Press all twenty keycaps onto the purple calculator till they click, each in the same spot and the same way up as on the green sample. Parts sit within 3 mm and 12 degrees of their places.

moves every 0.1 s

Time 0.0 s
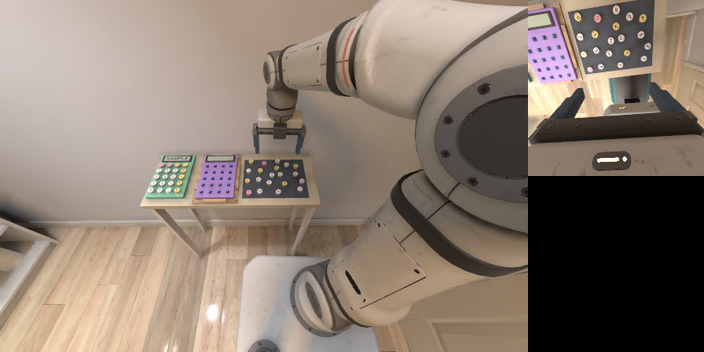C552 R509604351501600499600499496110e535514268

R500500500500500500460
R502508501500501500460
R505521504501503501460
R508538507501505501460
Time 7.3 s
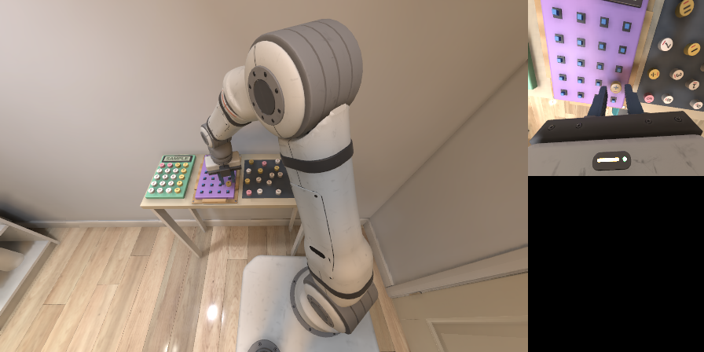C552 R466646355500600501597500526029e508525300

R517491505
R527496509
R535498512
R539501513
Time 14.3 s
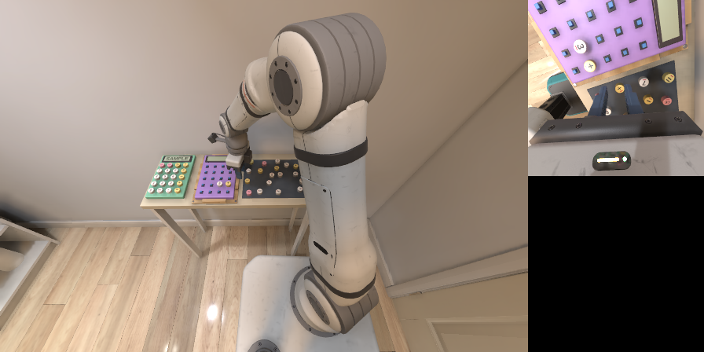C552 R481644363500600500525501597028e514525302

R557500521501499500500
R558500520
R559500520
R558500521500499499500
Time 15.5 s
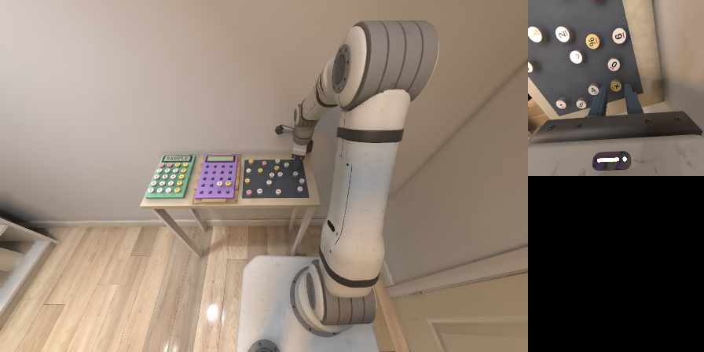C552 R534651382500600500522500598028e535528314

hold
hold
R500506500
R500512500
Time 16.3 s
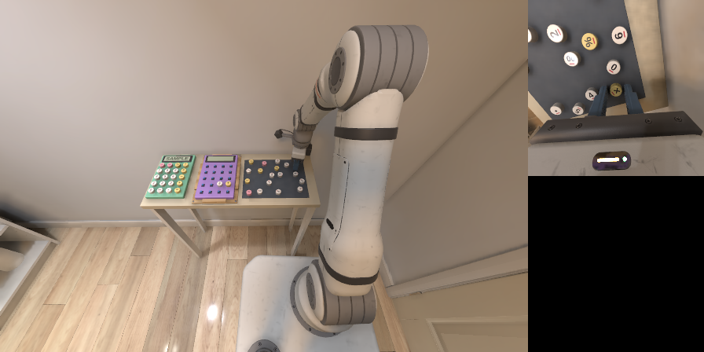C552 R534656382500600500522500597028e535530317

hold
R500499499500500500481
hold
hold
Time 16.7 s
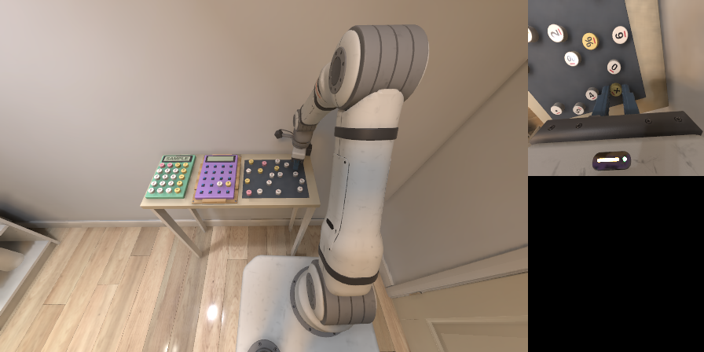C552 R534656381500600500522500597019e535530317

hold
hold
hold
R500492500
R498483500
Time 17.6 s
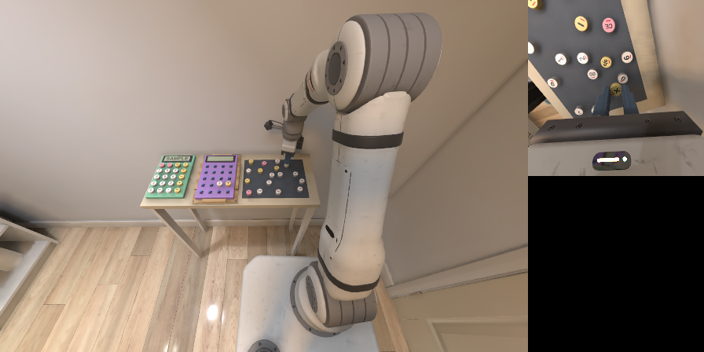C552 R521644380500600501527499596019e531526310

R441492490499507501500
R439497490500508501500
R439499490500508501500
R438500490500507501500
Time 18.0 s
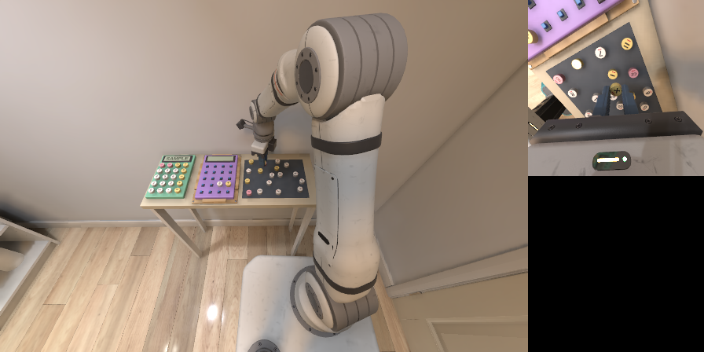C552 R499643376501600500536499593019e522525308

R438501490500507501500
R440501490500507501500
R447502491499506501500
R456503492499506501500
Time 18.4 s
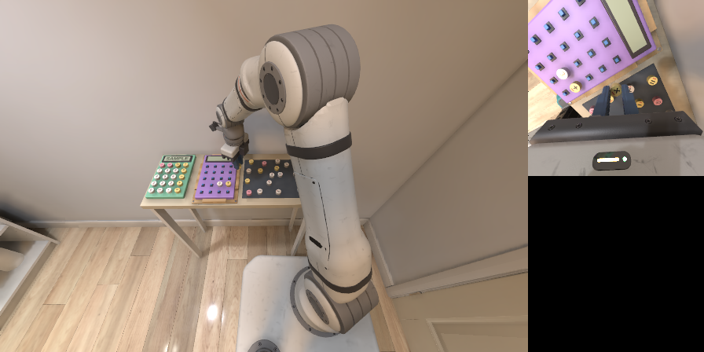C552 R473643372500600500546500589019e511528308

R469505495
R481506497500502500500
R491504499
hold
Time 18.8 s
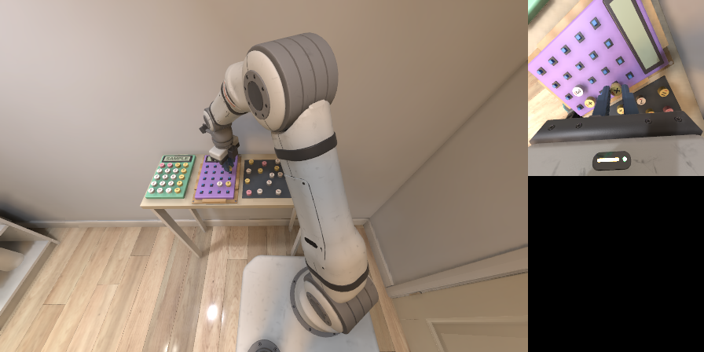C552 R465645371500600500549500587019e506530309

hold
hold
R501501500500507500500
R502502499500513500500
R501504499500511500500
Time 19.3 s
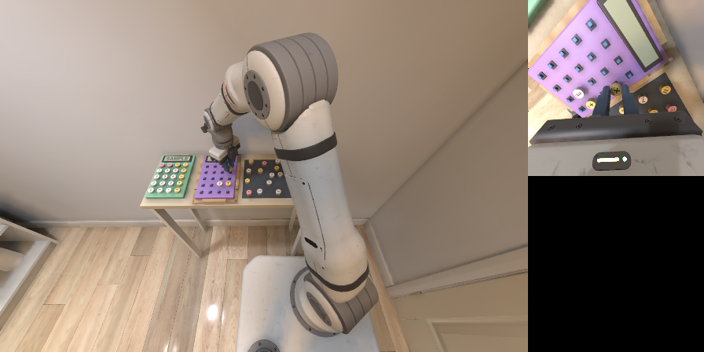C552 R466646371500600500557500582019e506530309

R500506500
R500508500
R501509500
R501509500
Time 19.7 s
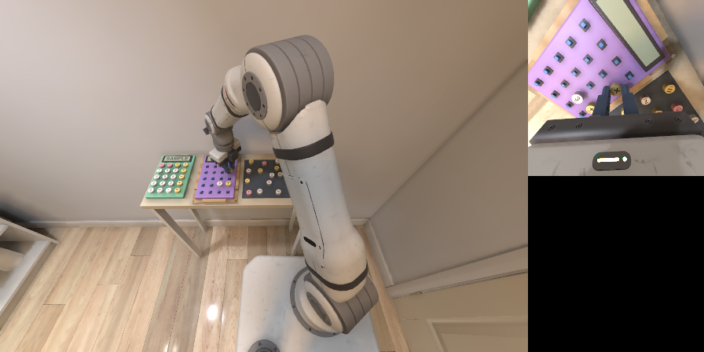C552 R466649371500600500560500580019e505532311

R500510500
R500508500
hold
hold
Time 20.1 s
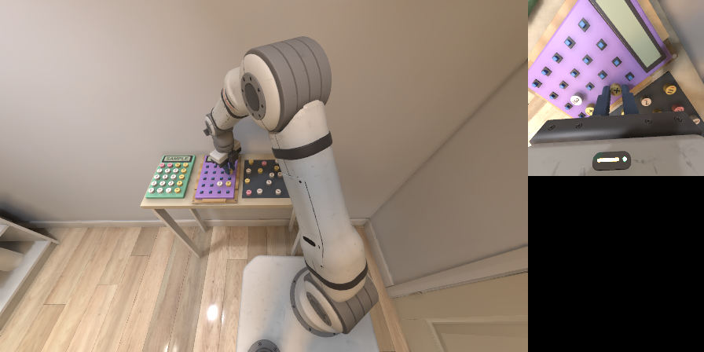C552 R465650371500600500560500580019e505532311

R500504500500500500510
R500501500
hold
hold
hold
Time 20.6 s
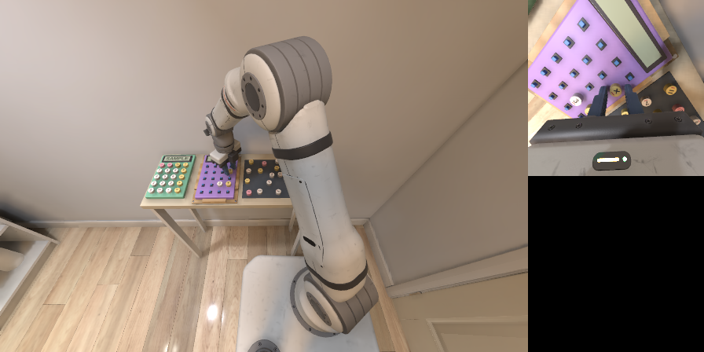C552 R466650371500600500560500580029e505532311

R500499500
hold
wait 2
R500491500
R502484500
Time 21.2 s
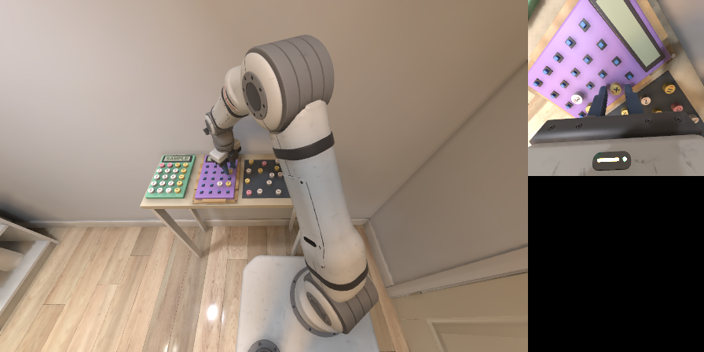C552 R466647371500600500560500580029e505531310

R511484500500499500500
R522491500500498500500
R537496500500498500500
R548498500500497500500
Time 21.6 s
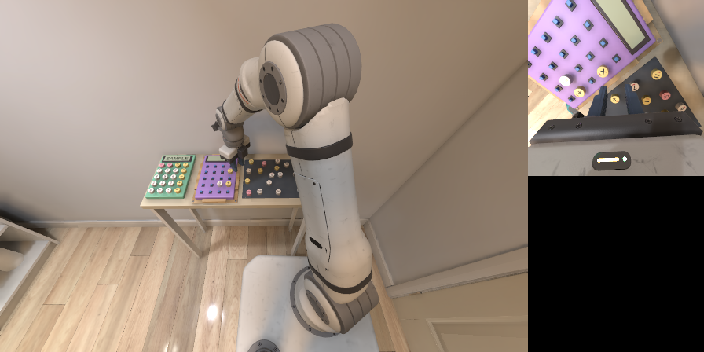C552 R477644371500600500558500582029e511528307

R554500500500497500500
R555501501500497500500
R556501501500496499500
R555503500500496499500
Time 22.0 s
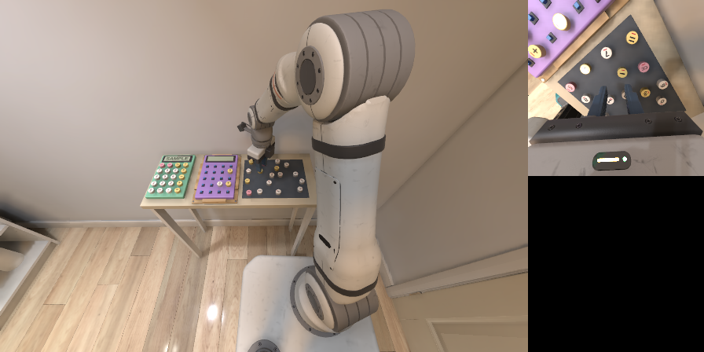C552 R500644371500600500553500585029e521524305

R549510500500497499500
R540516500500498499500
R528516501500498499500
R517512500
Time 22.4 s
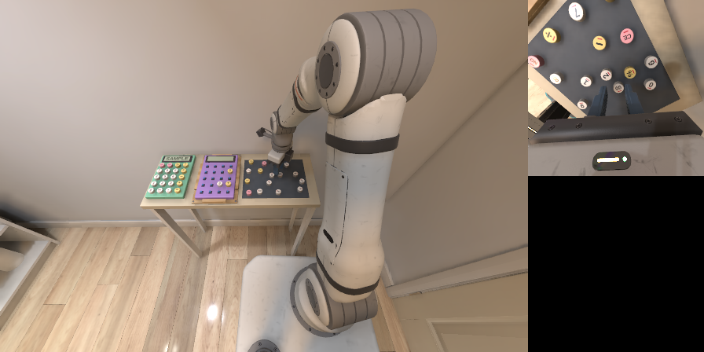C552 R514650370500600500551500586029e527524307

R508507500
hold
hold
hold
R500506500
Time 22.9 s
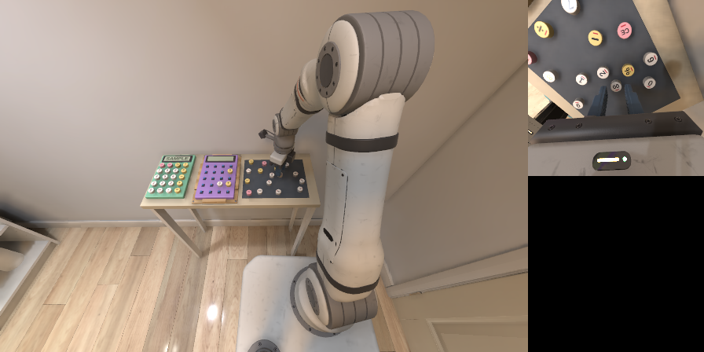C552 R516651371500600500550500586029e528525308

R500511500
R500511500
R500507499
R500503499
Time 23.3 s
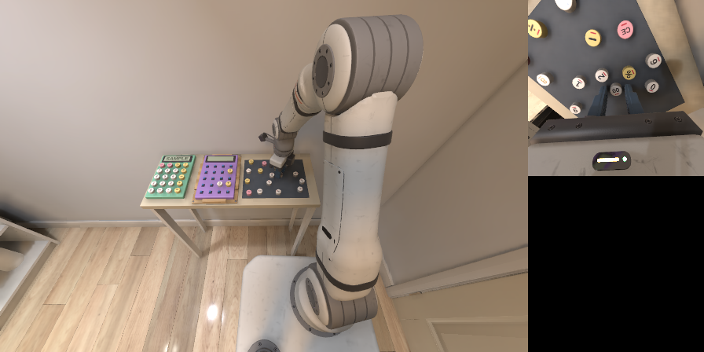C552 R516655370500600500550500586029e527526311

hold
hold
R500500500500500500480
hold
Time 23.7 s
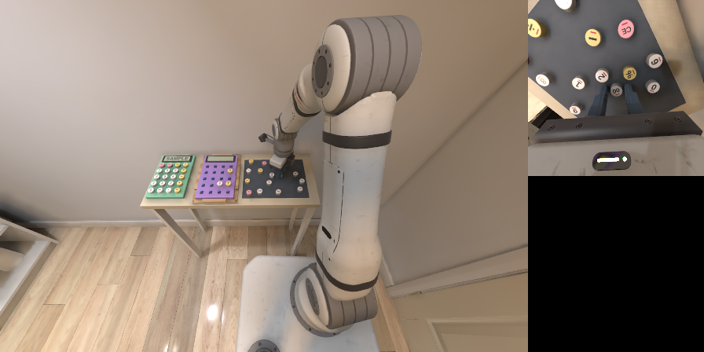C552 R516656370500600500550500586025e527526311

hold
hold
hold
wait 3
R500492500
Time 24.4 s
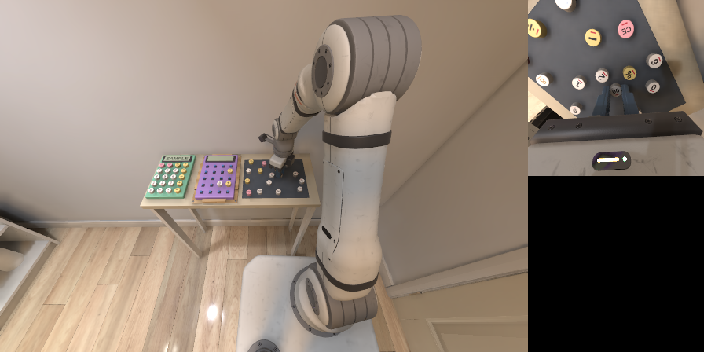C552 R516656370500600500550500586019e527526311

R498483499500501500500
R489476495500506501500
R476476491500513501500
R460479486500521500500
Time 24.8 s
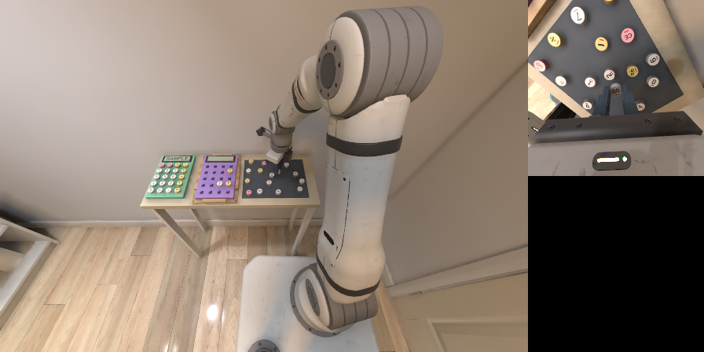C552 R513648369500600500556500583019e527523304

R448484482499528500500
R442492479499531501500
R440497479500532501500
R439500478500533501500
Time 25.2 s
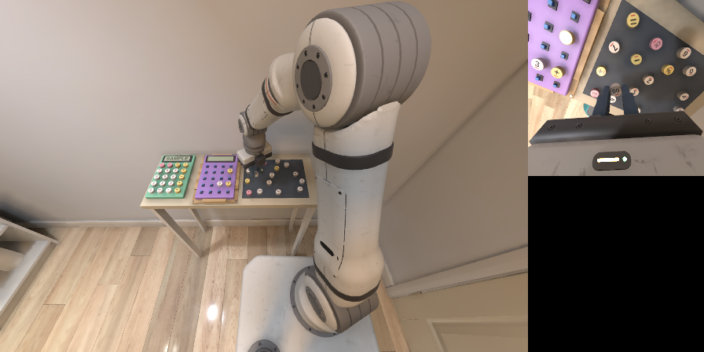C552 R489643361501600501587499550019e519522299

R439500478499533501500
R440500478499533501500
R441500479499532501500
R447502481500528501500
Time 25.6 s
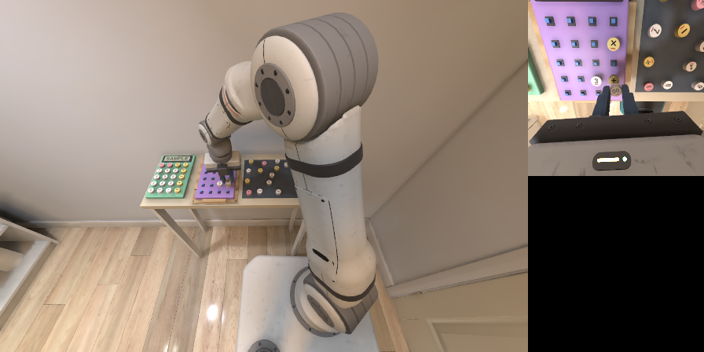C552 R464643352501600500600499504019e508524297

R456504484500524501500
R469505489500517501500
R481506494499510501500
R492504498500505501500
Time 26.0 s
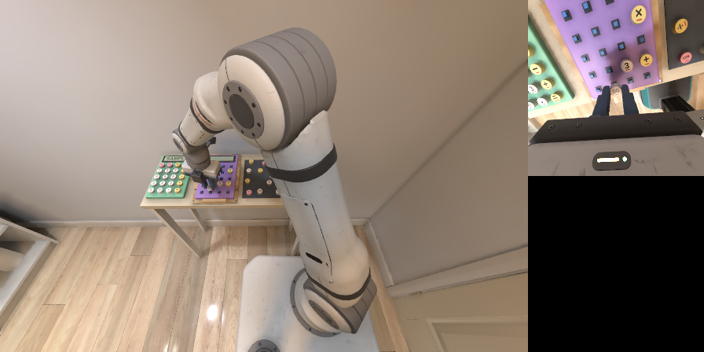C552 R450644348501600500598499480019e501527297

hold
R500500499
hold
R500501500
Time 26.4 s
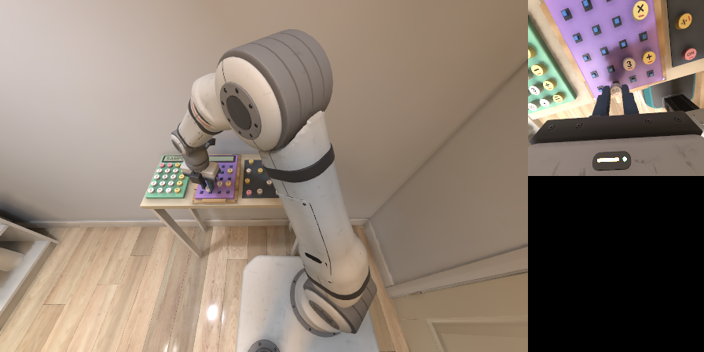C552 R449645347500600500597500477019e501527297

R501504500
R501508499
R500510499
R500509500
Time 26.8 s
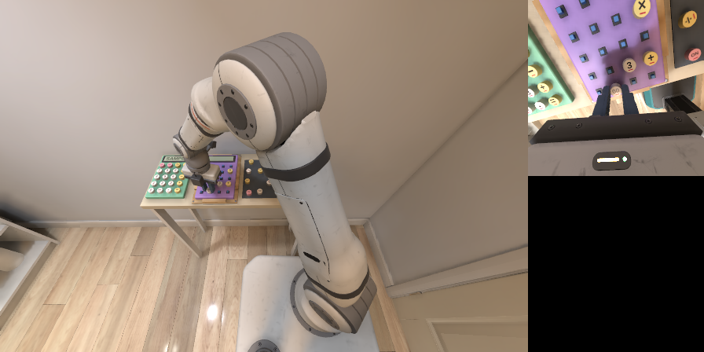C552 R449648347500600500597500477019e500528298

R500509500
R500510500
hold
R500508500
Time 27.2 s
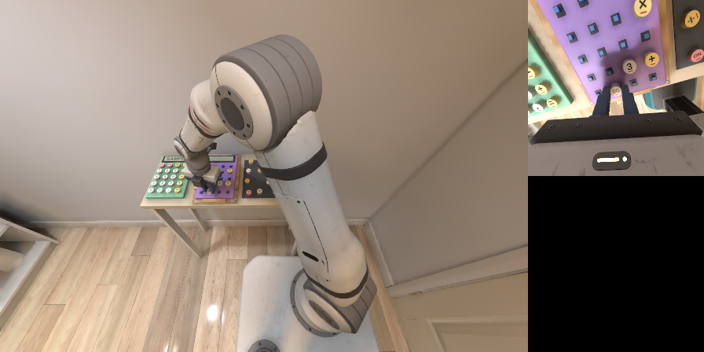C552 R449650347500600501597500477019e498529299

hold
hold
R500504500499500500510
R500501500
R500500500
